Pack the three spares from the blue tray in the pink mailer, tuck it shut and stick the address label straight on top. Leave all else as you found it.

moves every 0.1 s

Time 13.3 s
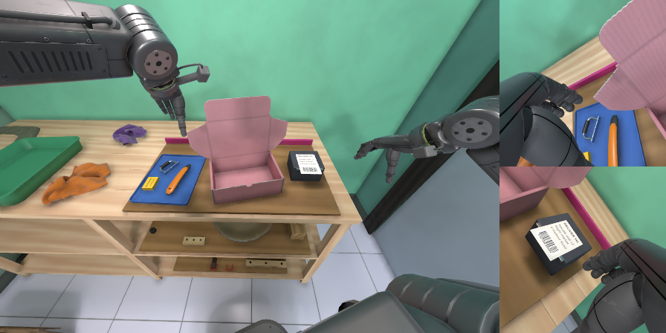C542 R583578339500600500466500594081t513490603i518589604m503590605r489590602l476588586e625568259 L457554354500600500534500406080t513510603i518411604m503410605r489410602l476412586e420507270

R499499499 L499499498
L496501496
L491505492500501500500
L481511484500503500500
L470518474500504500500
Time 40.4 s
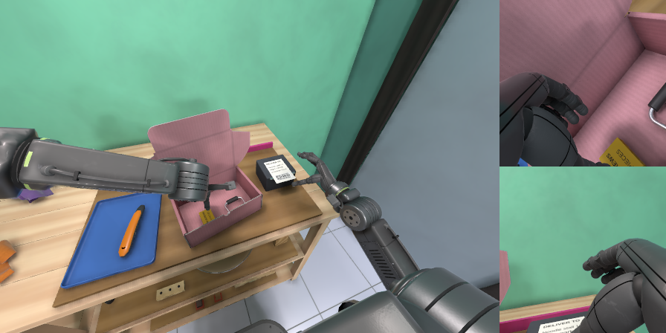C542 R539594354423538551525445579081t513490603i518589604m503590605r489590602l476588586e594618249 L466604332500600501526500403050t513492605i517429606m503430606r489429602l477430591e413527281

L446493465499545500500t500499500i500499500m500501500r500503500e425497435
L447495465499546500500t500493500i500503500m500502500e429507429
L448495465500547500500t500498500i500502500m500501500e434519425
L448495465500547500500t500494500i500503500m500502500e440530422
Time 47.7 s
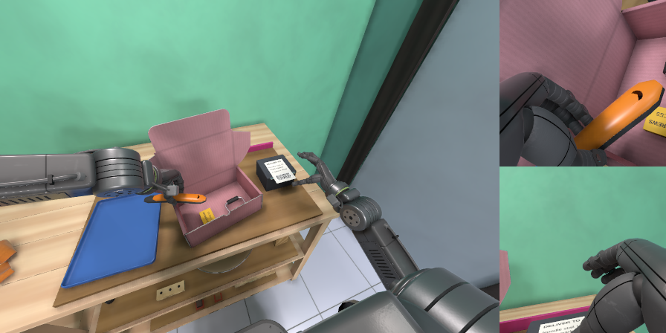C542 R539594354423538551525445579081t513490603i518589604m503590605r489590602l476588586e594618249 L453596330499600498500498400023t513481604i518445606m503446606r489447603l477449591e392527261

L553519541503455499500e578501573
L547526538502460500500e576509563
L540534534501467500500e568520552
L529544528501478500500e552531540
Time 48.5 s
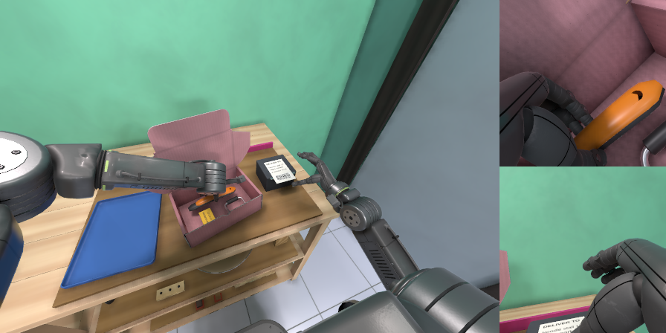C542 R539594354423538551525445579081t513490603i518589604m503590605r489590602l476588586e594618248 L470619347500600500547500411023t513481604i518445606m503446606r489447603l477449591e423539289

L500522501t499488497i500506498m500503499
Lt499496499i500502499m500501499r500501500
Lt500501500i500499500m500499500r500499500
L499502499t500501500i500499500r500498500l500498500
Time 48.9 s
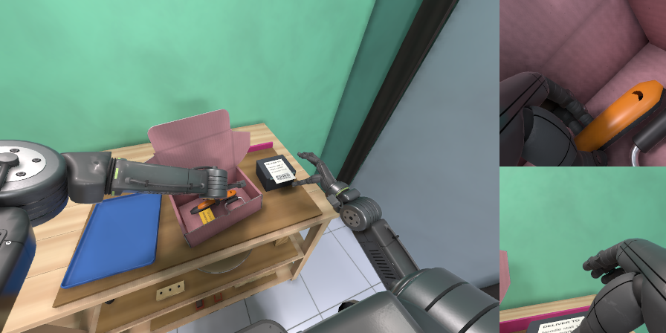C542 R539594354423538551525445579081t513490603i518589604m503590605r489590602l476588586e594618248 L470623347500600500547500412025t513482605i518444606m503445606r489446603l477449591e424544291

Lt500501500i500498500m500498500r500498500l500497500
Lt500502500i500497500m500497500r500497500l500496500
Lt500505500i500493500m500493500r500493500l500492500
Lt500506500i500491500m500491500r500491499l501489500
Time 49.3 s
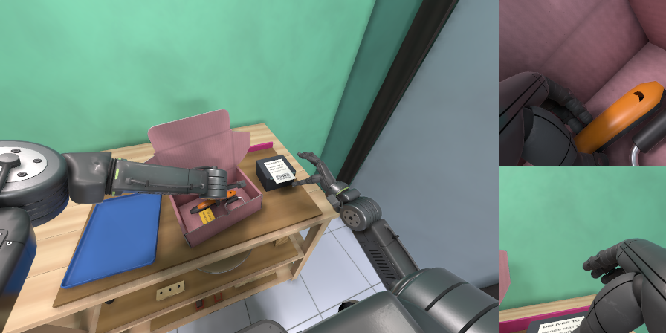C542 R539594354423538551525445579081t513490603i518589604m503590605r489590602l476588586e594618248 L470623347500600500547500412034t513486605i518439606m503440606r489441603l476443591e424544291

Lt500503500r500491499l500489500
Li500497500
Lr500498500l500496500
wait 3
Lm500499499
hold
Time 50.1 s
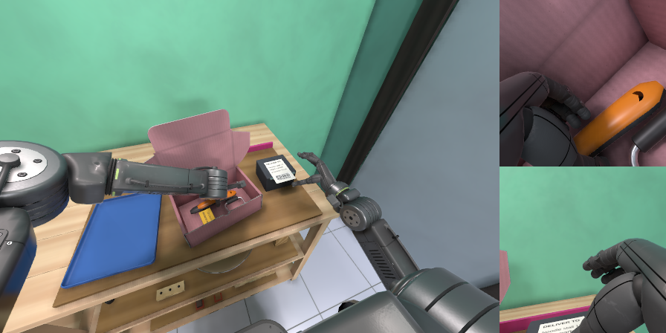C542 R539594354423538551525445579081t513490603i518589604m503590605r489590602l476588586e594618248 L470624347500600500547500412040t513488605i518434606m503435605r489434602l477433592e424544291

L499499499m500498499
L498499499
Lm500498500
hold
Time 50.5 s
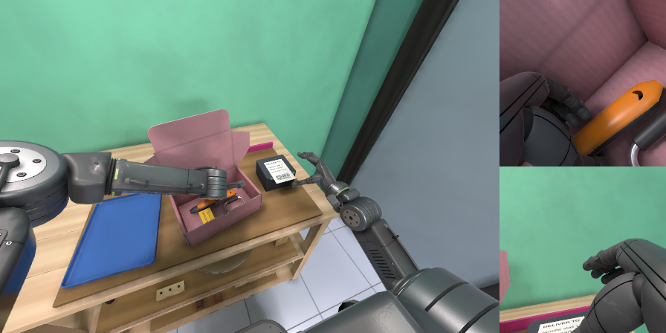C542 R539594354423538551525445579081t513490603i518589604m503590605r489590602l476588586e594618248 L470623347500600500547500412041t513488605i518434606m503434604r489434602l477433592e424544291

Lm500499501
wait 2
R496497503499497499500t500505501i500495501m500494500r500494500l500496502 L500496499
R491495508496494499500t500511501i500489501m500489500r500489500l500492504 L499490498m500501500
R483492518492489497500t500511501i500488501m500488500r500488500l500492504 L497480496
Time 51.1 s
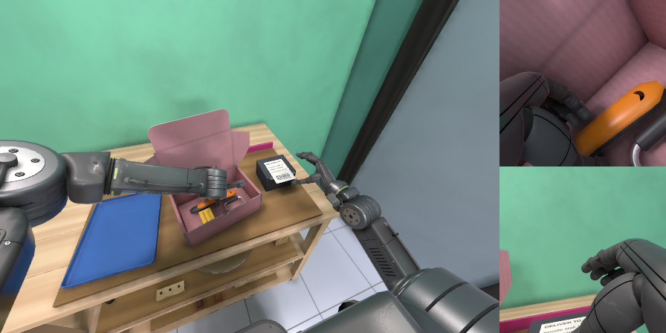C542 R538594355422539549523445581077t513494604i518583605m503584605r490584602l476584588e595617251 L470623347500600500547500412041t513488605i518434606m503433605r489434602l477433592e423543291

R475489526487484496500t500512500i500488500m500488500r500488500l500494503 L494469492
R468486534484479495500t500512500i500489500m500488500r500488500l501493503 L486458484501500498500e477471483
R464484538481476494500t500512500i500489500m500488500r500488500l501491502 L476451476502499496500t500497500i500504500m500503500r500503500l500504500e465466474
R463483541480476494500t500512500i500489500m500488500r500488500l500489501 L462451469506498491500t499495500i500506500m500505500r500505500l500506500e447468460
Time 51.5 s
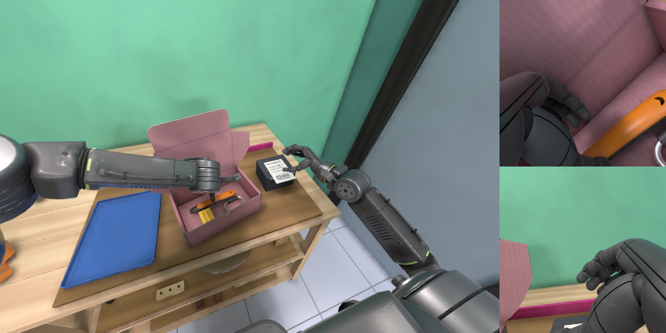C542 R529591363416548526504458591047t513509605i518569606m503569605r490569602l477575592e603607272 L467612344501600501547501412040t513487605i518435606m503434605r489435602l477433592e417536286

R464483542479476493500t500511500i500488500m500488500r500488500l500489500 L450453464509497485500i500506500m500505500r500505500e431478445
R464482543479476493500t500510500i500494500m500495500r500495500l500490499 L439459462513496478500t500495500i500506500m500505500r500505500l500505500e417493427
R463481543480475493500t500503500i500495500m500495500r500495500l500496500 L432464461516495474500t500496500m500505500r500505500e413507410
R462481541481475494500t500503500l500495500 L429468460518494471500t500496500
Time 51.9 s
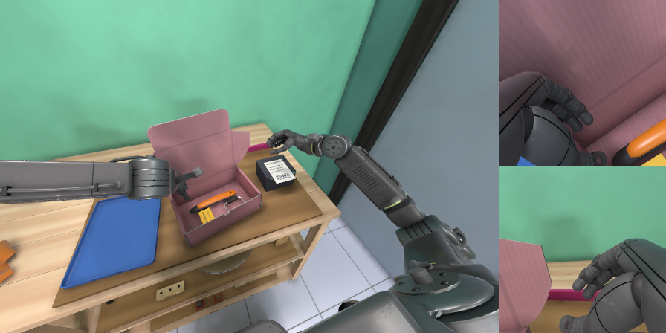C542 R518587376417556492478480595026t513520605i518559606m503559605r490559602l477562592e599594298 L451598334519597514551502414027t513481605i518442606m503441605r489441602l477440592e394531267

R462482537483476494500t500505499i500494499m500497500 L429470460519494470500t500497499i500503499m500501499
R468485528486481496500t500502500i500499500m500499500l500498500 L430471464519494469500t501492498i500505499m500502499
R475488519490486496500l500499500 L434472471520494470500t500499500i499500500m500501500
R485492510494492498500i500502500 L443475487519494471500i500498501
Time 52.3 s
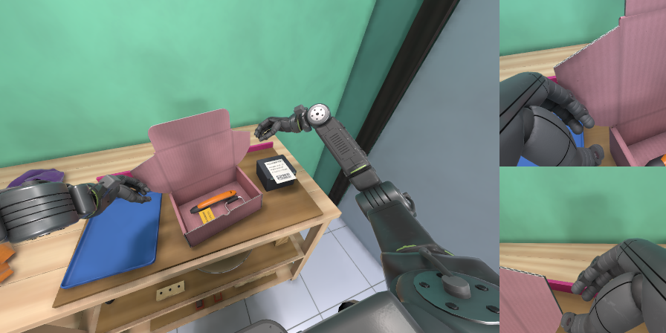C542 R509583385425556465456497590021t513523604i518556605m503557605r490557602l477559592e582588316 L431589324547581534556501417018t513476603i518446605m503444605r489443602l477441592e376542231

L454478504518494473500i500497500
L468484517514496478500
L481489521511497484500e500503499
R500500500 L490494516e500498505
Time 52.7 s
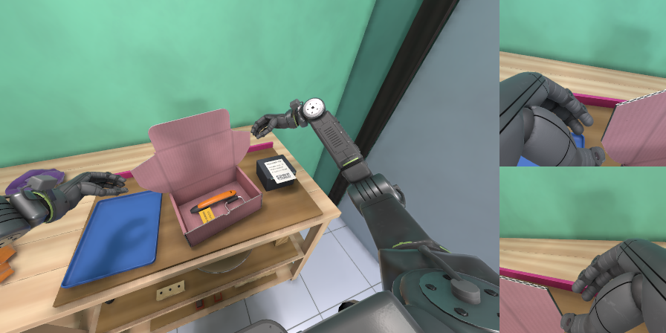C542 R507582387426556461453500588022t513522605i518557605m503557605r490557602l477559592e578586319 L419583327564560548561500420022t513478604i518443605m503444605r489443602l477441592e374549219

L496496509e500499506
L499498503501499498500e500500504
hold
hold
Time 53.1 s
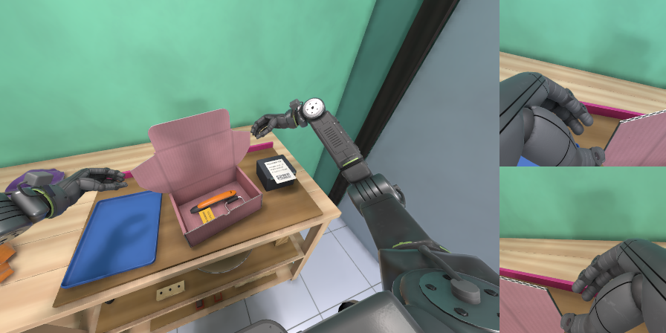C542 R507582387426556461453500588022t513522605i518557605m503557605r490557602l477559592e578586319 L418582329565556551561500421022t513478604i518443605m503444605r489443602l477441592e374549220

hold
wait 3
L502499499
R500499499
hold
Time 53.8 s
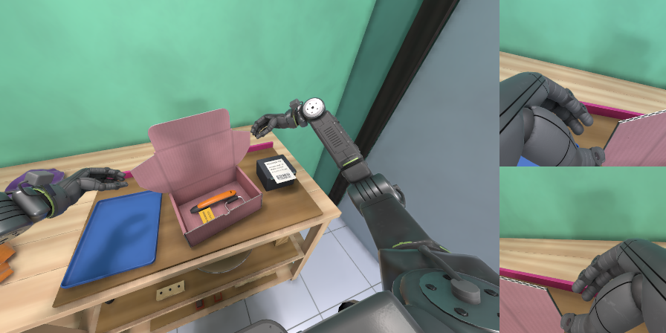C542 R507581387426556461453500588022t513522605i518557605m503557605r490557602l477559592e578586319 L418581329565556551562500421022t513478604i518443605m503444605r489443602l477441592e374549220

hold
hold
R496499496t500504500i500496500m500495500r500496500l500495500 L504500501t500495500i500504500m500504500r500504500l500505500
R491499493t500505499i500498500m500498500 L509500505
R483499488t500502500m500498500r500498500l500498500 L517500510501500500500t500496500
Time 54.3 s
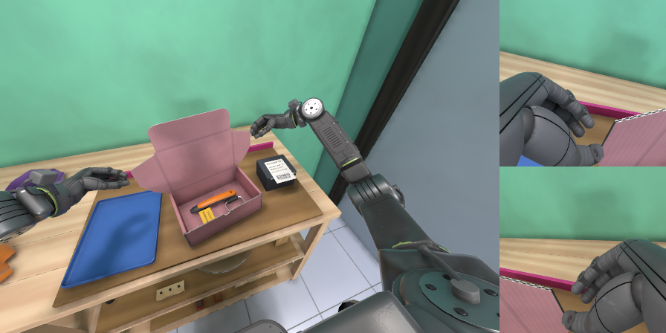C542 R505581386426556461453500588016t513526604i518554605m503554605r490554602l477555592e578586319 L420582330565556551562500421015t513474604i518447605m503447605r489446602l477445592e374549221

R478500485500499500500t500502500i500499500m500499500r500498500l500499500 L523499514t500497499i500501500
R477500485t501507498i500496499m500497499r500499500 L523500514t500492498i500503499m500502499
R481500487t500504500i500496500m500496500r500496500l500496500 L519499512t500497500i500504500m500503500r500503500l500503500
R488499491t500504500i500496500m500495500r500495500l500495500 L512499507t500498501m500505501r500505500l500505500
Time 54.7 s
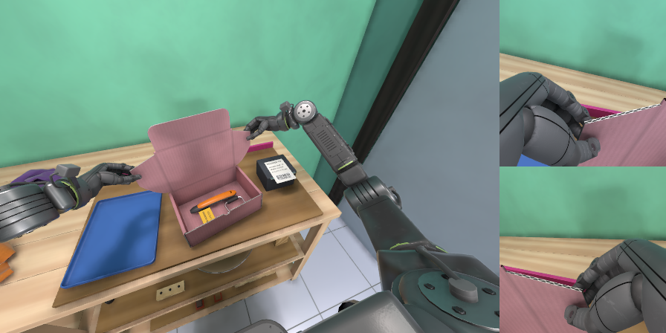C542 R499582382427556461453500588008t513530604i518551605m503551605r490551602l476553592e577588319 L426582335565556551562500421007t513469604i518450605m503449605r489448602l477447592e374548228

Ri500497500m500496500r500494500l500494500 Lt500499501m500504501r500505500l500505500
R498499497t500503500i500496500m500495500r500494500l500494500 Lt500497501i500504501m500505500r500505500l500505500
Rt500503500i500496500m500495500r500494500l500494500 Lt500496500i500504500m500506499r500505500l500505500
Rt500504500i500496500m500495500 Lt500495500i500505500r500505500l500505500
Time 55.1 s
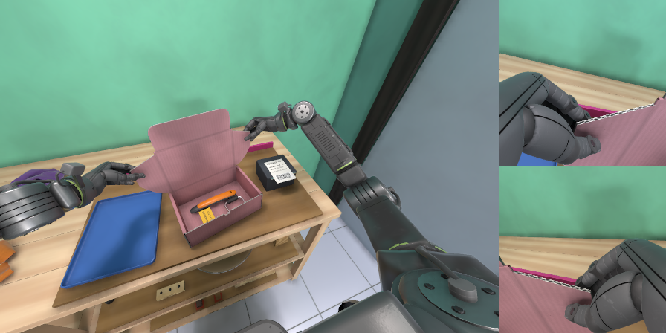C542 R498581381427556461453500588002t513531605i518547605m503545606r489545603l476546592e576588319 L427582335565556551562500421001t513468605i518454606m503455606r489454603l476454592e374548230

Rt500499500i500496500m500496500r500500499l501497500 Lt500497499m500501499r500502500l501505500
Ri500496500m500499500 Lt501491497i500504499m500501499r501502499
Rt500506498i500499499m500498499r500498499l500497500 Lt501485494i499506497m500503498r501503499
Rt501513496i500497498m500497498r500499499 Lt502484493i499506497m500504498l500501500
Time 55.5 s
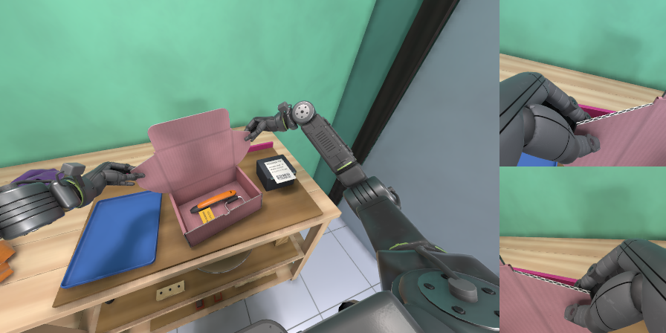C542 R498581381427556461453500588000t513531604i518544605m503544606r489545602l477543592e576588319 L427582335565556551562500421000t513467605i517456605m503455605r489455603l477458592e374548230

R500499498500501500500t502517494i499495497m500496498r500498499 Lt502484494i499507497m500505498l500501500
R501498498500504500500m500496497r501498499 L501499499500497500500l500502500
R501497498500508500500t501514495i499494497m501495497 L501498499500493500500t501485494i500508497
R502496498500514500500 L501496501500488500500l500501500
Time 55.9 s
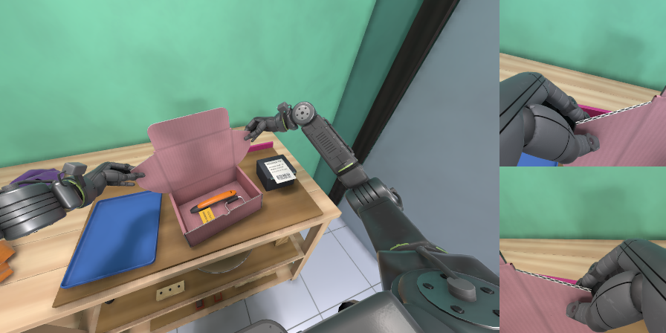C542 R498581381425556464457500590000t513533604i517544604m503545605r490545602l476542592e577588318 L427581335563556554564500423000t513466604i518455605m503455606r489455603l477459592e375548231

R502494499500520500500 L500495504500483500500
R501494504500524501500i500494498 L497494516501483499500e505496524
R500494510500527502500 L492494529501485499500
R497496519500529503500 L485495546502489498500i499507497r501505498
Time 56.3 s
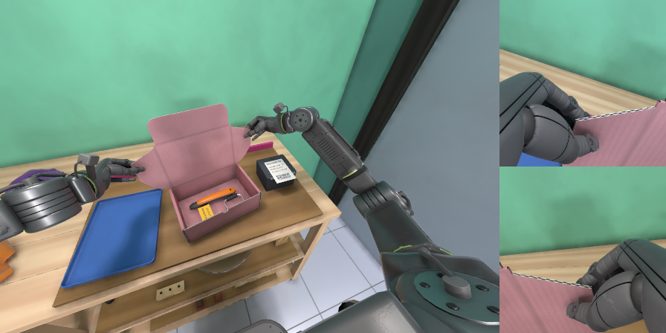C542 R498580384418555484480500598000t512533604i517544605m504545605r490546602l476542592e582589316 L425580341554555563576500435000t512466604i518456605m503455606r489454603l477459592e375548236

R494497525500530503500 L481497558502492498500
R491498530500532504500 L478498566503493498500e517499547
R488498532501533504500 L477499569504493497500e521500550
R485499533501532505500 L478500566505490497500
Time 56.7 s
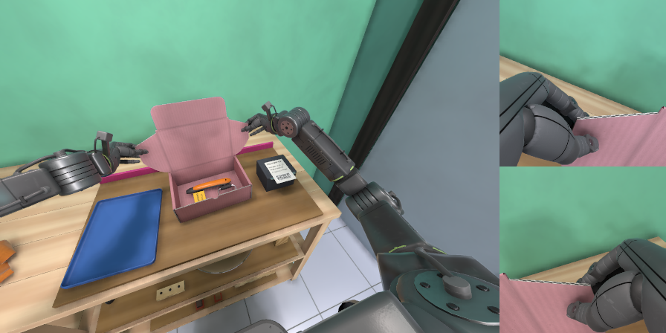C542 R495580394416553511513500599000t512533604i517544605m504545606r490547603l476542592e578591316 L419580361551552569581500441000t512467604i517456605m503455606r489453603l477459592e380548249

R483500532502531506500 L481501558505486497500
R481502528502529506500t503513495r501494497 L486502547506481497500t504485494i500506498r501507497
R480503523503527506500 L491503536506478497500
R480504514503525506500 L498504524507477497500e521524532
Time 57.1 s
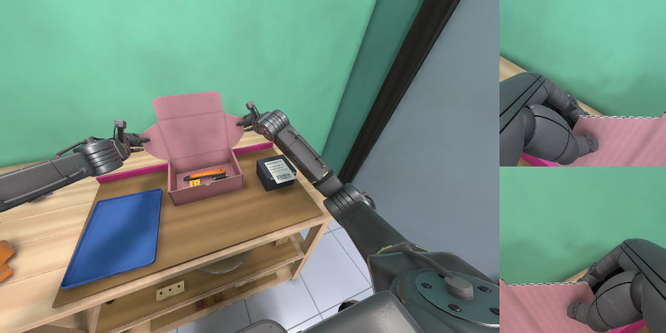C542 R490580403420547537542499591000t512534604i517544605m504545606r490548602l476542592e565595318 L413580376538547580590500457000t512467604i518456605m503454606r490453603l477459592e387551262

R482505505503523507500t504513495m500493497r500495498e468510499 L505504514507477497500e520529527
R483505495503522506500e463516494 L512505505507479498500e519532523
R484504489504520506500 L517505500507480498500e519532520
R483504484504518505500 L521504496507482498500i499507497m501506497r500505498e520531519
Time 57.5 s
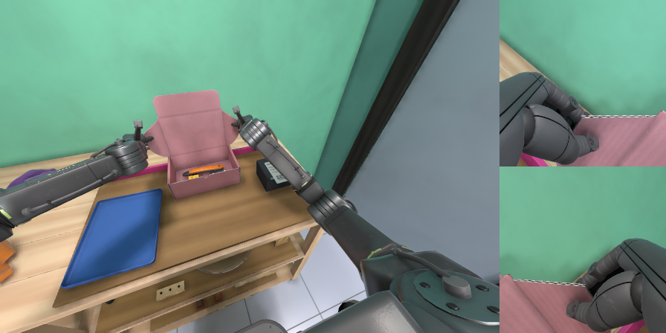C542 R486581404428541556561499579000t513534604i517545605m504545605r490545601l476541592e555599318 L415581379520541589597501478000t513466604i518455605m503455605r490454602l477459592e392559269

R482505482504516505500 L524505496507484499500e522531519
R481505481504513504500r500499500l501500500 L526506497506487499500e523530518
R482506481504511503500 L526506497505490500500e523530516
R485507482505508503500 L525508496506493501500m500504499r500501499e521534511
